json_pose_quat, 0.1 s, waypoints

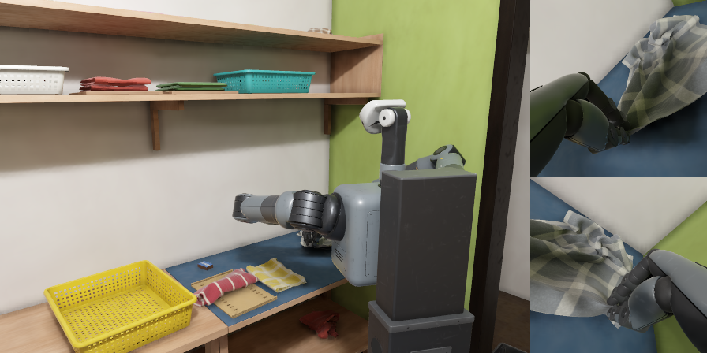R 683 -159 67, 12 2 -99, 97 22 12, 0, tips 16 37 124, 24 51 125, 6 50 125, -13 48 121. L 591 44 64, 14 4 -99, -97 -22 -14, 0, tips 15 -37 125, 24 -50 125, 6 -49 125, -13 -47 121. Base. Camera -868 504 663, 96 -17 -20, -18 -98 -2
{"right": {"position": [0.683, -0.159, 0.067], "rotation": [0.040, 0.622, 0.781, 0.042], "gripper": 0.000, "thumb": [0.016, 0.037, 0.124], "index": [0.024, 0.051, 0.125], "middle": [0.006, 0.050, 0.125], "ring": [-0.013, 0.048, 0.121]}, "left": {"position": [0.591, 0.044, 0.064], "rotation": [0.058, -0.779, 0.623, -0.042], "gripper": 0.000, "thumb": [0.015, -0.037, 0.125], "index": [0.024, -0.050, 0.125], "middle": [0.006, -0.049, 0.125], "ring": [-0.013, -0.047, 0.121]}, "base": [0.000, 0.000, 0.000]}

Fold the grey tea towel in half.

{"right": {"position": [0.666, -0.159, 0.104], "rotation": [0.031, 0.619, 0.784, 0.035], "thumb": [0.019, 0.056, 0.117], "index": [0.023, 0.037, 0.119], "middle": [0.006, 0.045, 0.122]}, "left": {"position": [0.570, 0.046, 0.101], "rotation": [0.056, -0.781, 0.621, -0.038], "thumb": [0.019, -0.059, 0.117], "index": [0.023, -0.037, 0.119], "middle": [0.006, -0.043, 0.122], "ring": [-0.012, -0.047, 0.121]}, "base": [-0.001, 0.000, -0.001]}
